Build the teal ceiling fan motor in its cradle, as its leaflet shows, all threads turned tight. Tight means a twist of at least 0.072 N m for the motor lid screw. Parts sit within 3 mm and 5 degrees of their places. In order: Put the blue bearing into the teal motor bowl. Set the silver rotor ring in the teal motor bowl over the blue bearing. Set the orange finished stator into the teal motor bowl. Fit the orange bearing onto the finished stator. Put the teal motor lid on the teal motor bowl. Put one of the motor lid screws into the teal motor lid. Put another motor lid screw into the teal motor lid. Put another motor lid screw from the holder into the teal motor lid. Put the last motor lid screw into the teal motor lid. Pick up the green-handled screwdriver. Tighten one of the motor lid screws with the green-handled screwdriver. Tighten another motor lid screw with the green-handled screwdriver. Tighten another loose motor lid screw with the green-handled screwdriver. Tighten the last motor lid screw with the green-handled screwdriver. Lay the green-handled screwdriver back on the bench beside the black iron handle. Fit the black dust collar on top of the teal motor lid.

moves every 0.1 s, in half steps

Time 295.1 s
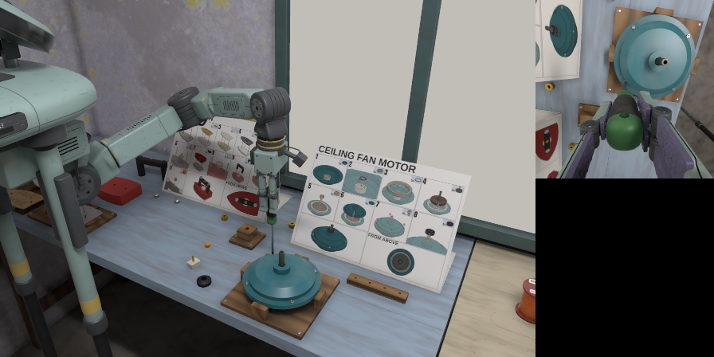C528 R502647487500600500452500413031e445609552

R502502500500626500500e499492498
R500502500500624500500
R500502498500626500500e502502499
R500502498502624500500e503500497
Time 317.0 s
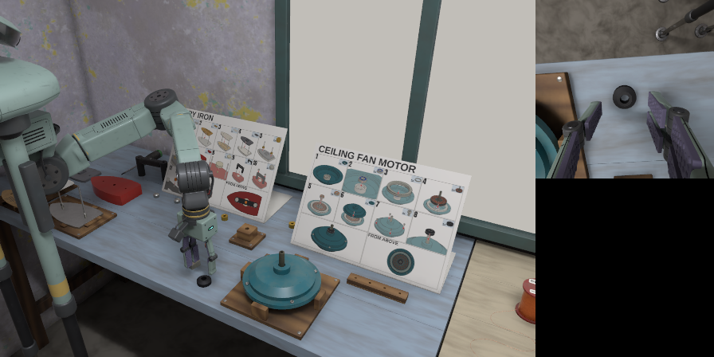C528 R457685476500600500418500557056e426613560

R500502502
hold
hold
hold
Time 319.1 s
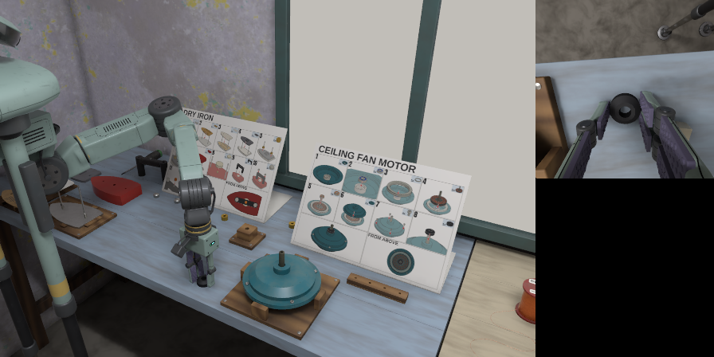C528 R458696477500600500418500557036e427618560

hold
hold
R500484500
R502464500
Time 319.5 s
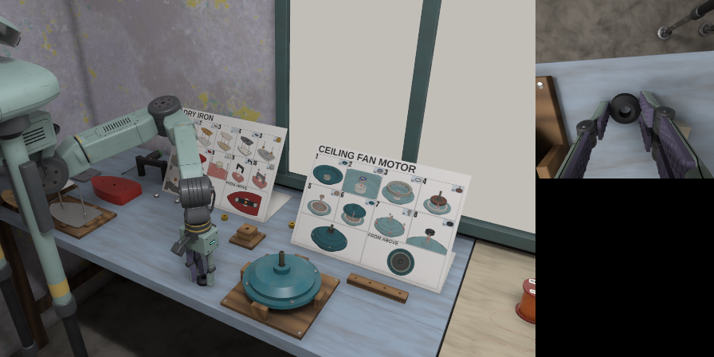C528 R458694476500600500418500557036e427618560

R504442499
R513432497
R544432491
R574436484
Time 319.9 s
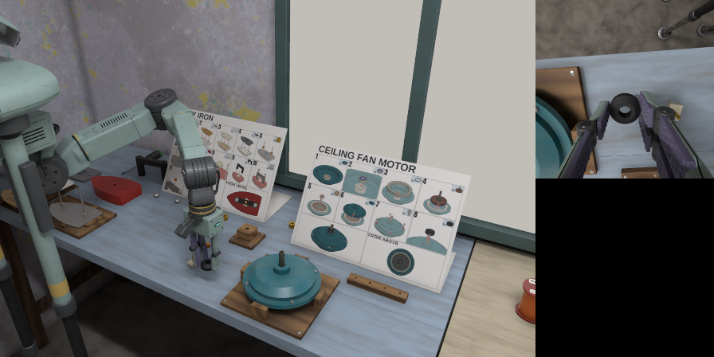C528 R464681475500600500418500557036e426613559

R590440480
R592442478
R594444479
R594444479
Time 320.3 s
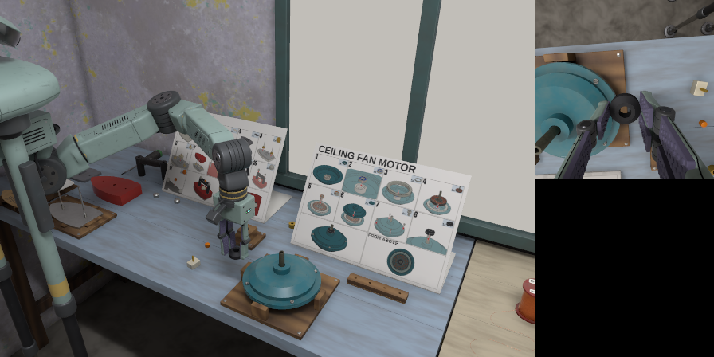C528 R483669471499600499418500557036e431611547

R596444479
R594446481
R596446481
R589454482
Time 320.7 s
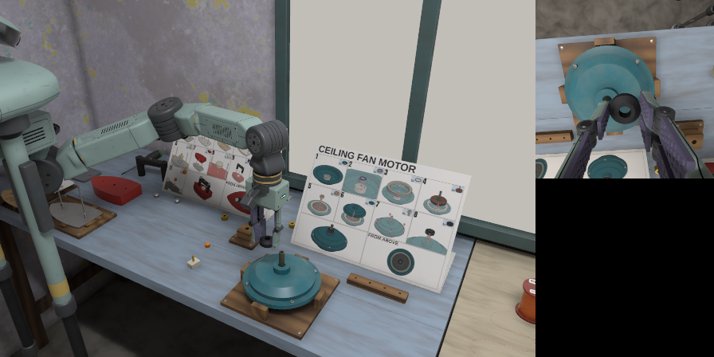C528 R502657467499600499418499557036e436610530

R561490487
R531528493
R510542501
R504528501
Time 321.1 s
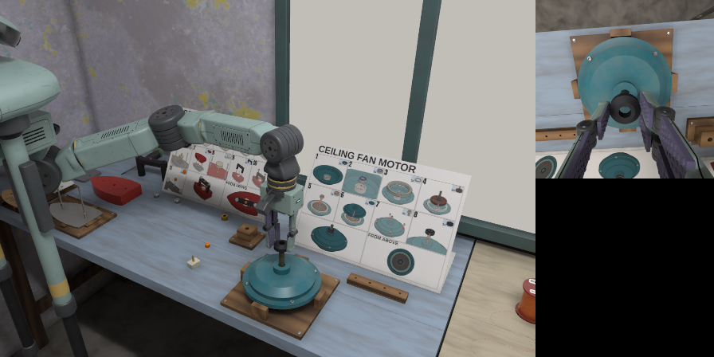C528 R508661466500600500418500557036e438612522

R500512500
hold
R500502500
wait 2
R502504500
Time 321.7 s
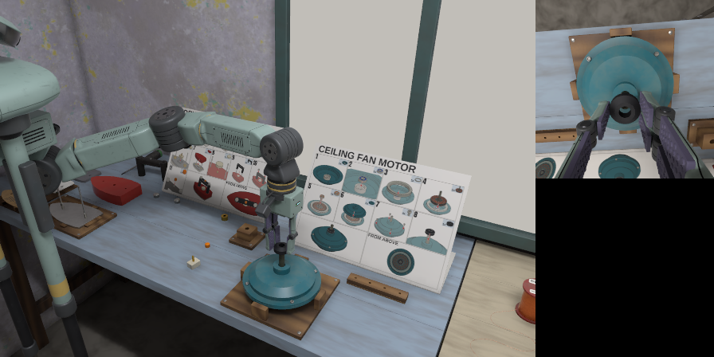C528 R508662465500600500418500557036e438613522

R502508500
R501510502
R500510502
R500510500
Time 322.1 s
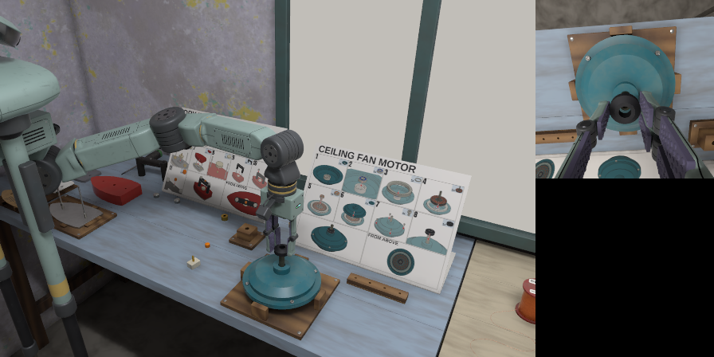C528 R508664466500600500418500557036e438614523

R500510500
R500508500
hold
hold
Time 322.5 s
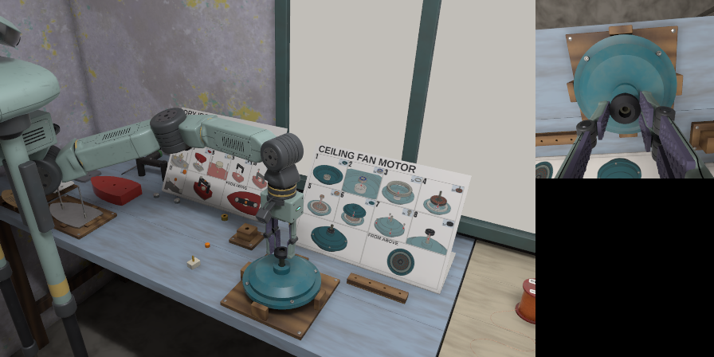C528 R508666466500600500418500557036e438614523

hold
R500514500
R500526500
R500532500
R500526500
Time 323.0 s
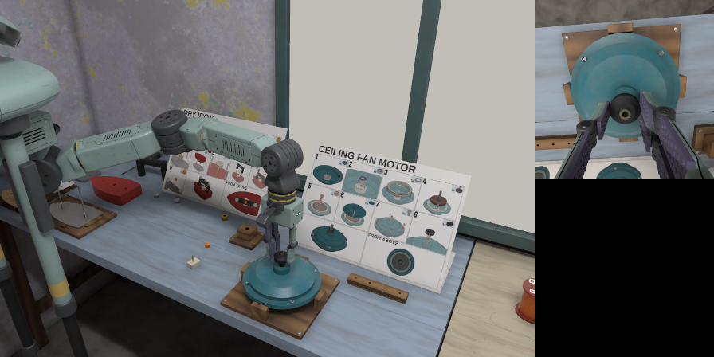C528 R508670466500600500418500557036e439616524

R500520500
R500516500
hold
hold
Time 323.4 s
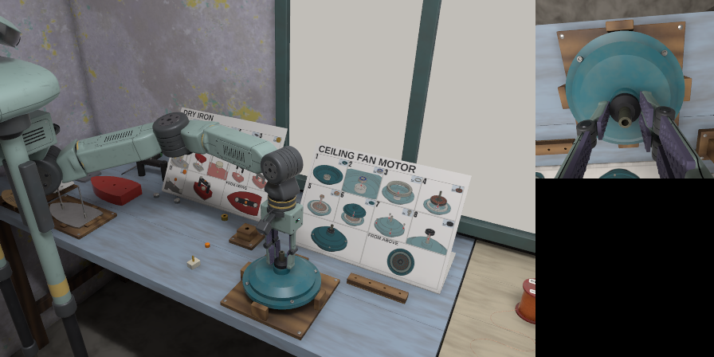C528 R508673466500600500418500557036e439618524

R500500500
hold
R500500500502500500520
hold
R500500500500500500500
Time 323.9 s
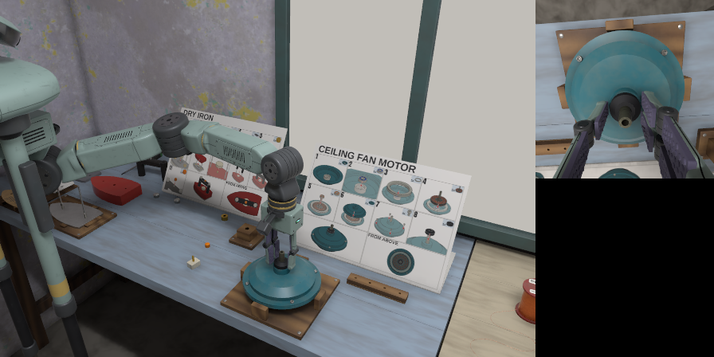C528 R508673466500600501418500557044e439618524

hold
hold
hold
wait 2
R500484500
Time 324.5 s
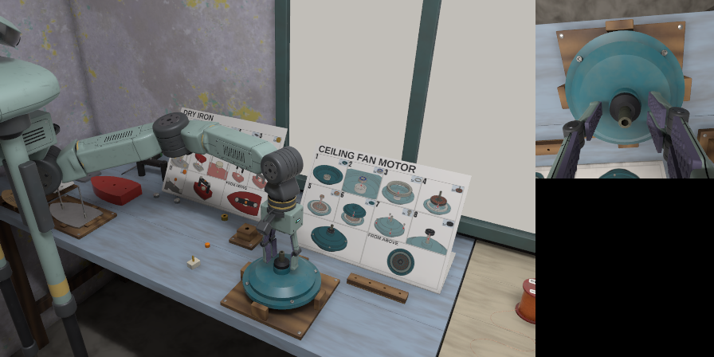C528 R508673466500600500418500557056e439618524

R500464500
R500444500
R500432500
R502426500
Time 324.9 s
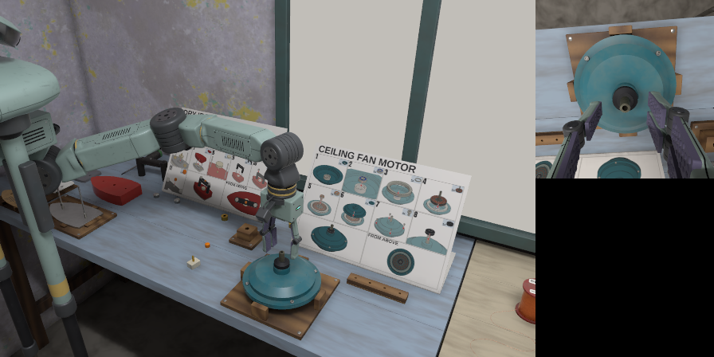C528 R508663466500600500418500557056e438613522

R499424498
R490428483
R480436466
R473462452
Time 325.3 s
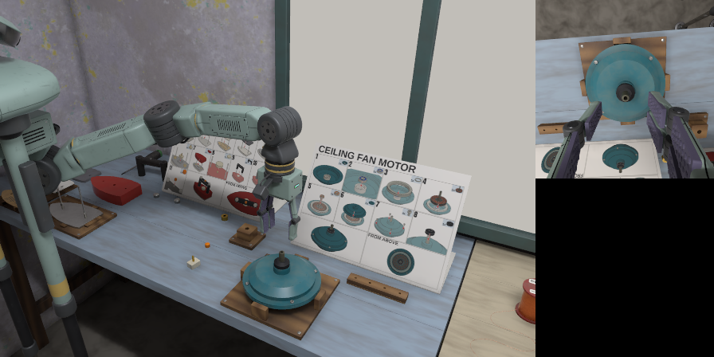C528 R506649463500600500418500557056e437607517

R469486445
R473500454
R481500468
R491500485
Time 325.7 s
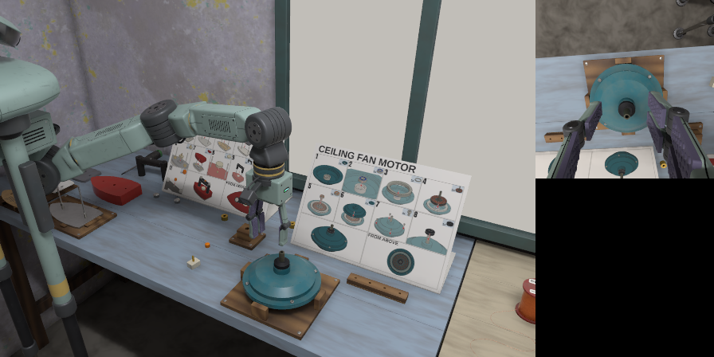C528 R501647453500600500418500557056e436606513

hold
hold
hold
hold
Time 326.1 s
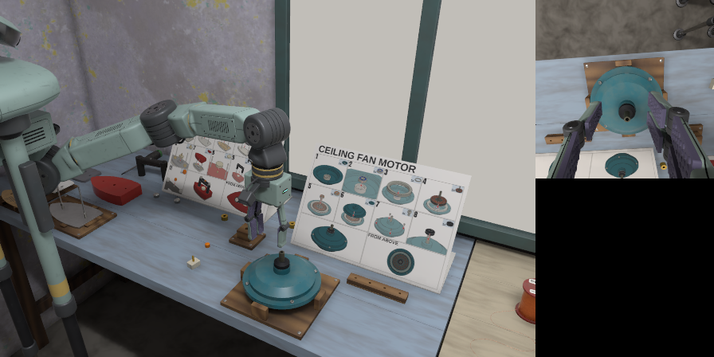C528 R500647453500600500418500557056e436606513

hold
hold
hold
hold
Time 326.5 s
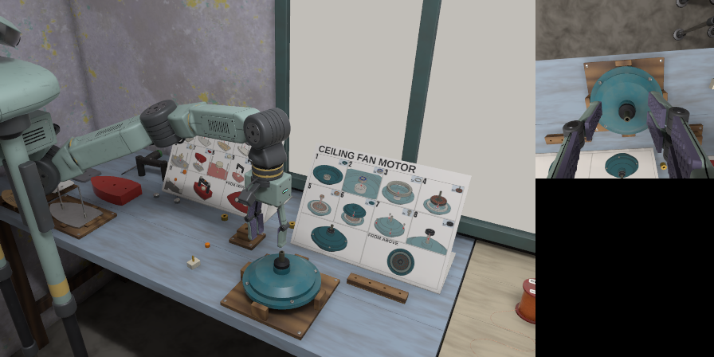C528 R500647453500600500418500557056e436606513

done
